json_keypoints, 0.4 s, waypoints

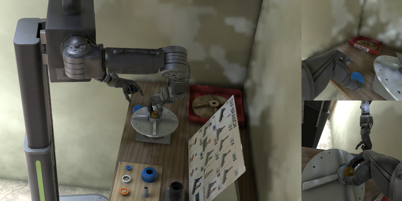R 378 14 104, -1 2 -100, -57 82 2, 30, tips 13 16 105, 20 56 105, 5 60 105, -8 33 56, -18 33 50. L 314 177 74, 47 -57 -67, -77 -63 -1, 43, tips 13 -1 105, 13 -77 106, 5 -36 62, -9 -34 55, -18 -33 50. Base. Camera 94 -1470 1279, 14 79 -59, 99 -13 6
{"right": {"points": [378.4, 12.4, 223.5, 391.6, -6.0, 103.1, 363.5, 35.0, 104.0], "thumb": [13.2, 15.8, 104.6], "index": [20.0, 56.4, 105.4], "middle": [5.4, 59.7, 105.1], "ring": [-8.1, 33.3, 55.6], "little": [-18.1, 33.1, 50.1]}, "left": {"points": [256.9, 245.4, 154.1, 289.3, 156.8, 73.6, 338.0, 196.6, 73.9], "thumb": [12.6, -1.1, 104.6], "index": [13.0, -77.0, 105.8], "middle": [5.3, -36.2, 62.3], "ring": [-8.6, -33.8, 55.3], "little": [-18.2, -33.0, 50.1]}, "base": [0.0, 0.0, 0.000]}

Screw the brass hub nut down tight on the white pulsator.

{"right": {"points": [379.9, 13.5, 223.1, 379.4, -0.7, 103.1, 378.8, 27.8, 103.1], "thumb": [13.9, 30.8, 101.5], "index": [19.4, 51.1, 103.3], "middle": [5.4, 53.5, 102.9], "ring": [-8.1, 33.5, 52.5], "little": [-17.1, 33.1, 48.1]}, "left": {"points": [256.8, 245.2, 154.5, 289.0, 156.4, 74.0, 338.1, 196.5, 74.4], "thumb": [13.2, -0.8, 104.7], "index": [12.9, -77.0, 105.8], "middle": [5.3, -36.2, 62.4], "ring": [-8.7, -33.8, 54.5], "little": [-18.0, -33.1, 50.2]}, "base": [0.1, 0.0, 0.001]}
